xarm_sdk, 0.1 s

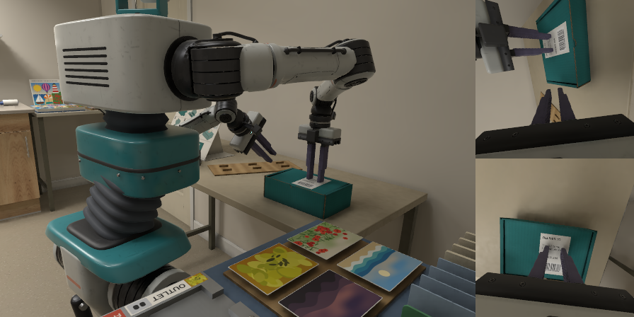R 568 -198 91, 0 0 -100, -14 -99 0, 30. L 517 -52 145, 76 -11 -64, -64 9 -77, 17. Base. Camera -385 -635 415, 75 60 -26, 63 -78 2
right.set_servo_cartesian([568.1, -197.6, 90.6, -179.9, 0.0, -8.3])
right.set_gripper_position(200)
left.set_servo_cartesian([516.9, -51.7, 145.4, -130.0, 0.0, -98.2])
left.set_gripper_position(116)
base.move(0.0, 0.0, 0.0)

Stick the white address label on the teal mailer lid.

right.set_servo_cartesian([562.2, -196.1, 94.8, -179.9, 0.2, -8.3])
left.set_servo_cartesian([535.2, -5.4, 153.0, -137.2, 0.0, -98.0])
left.set_gripper_position(342)
base.move(0.2, -0.1, 0.0)
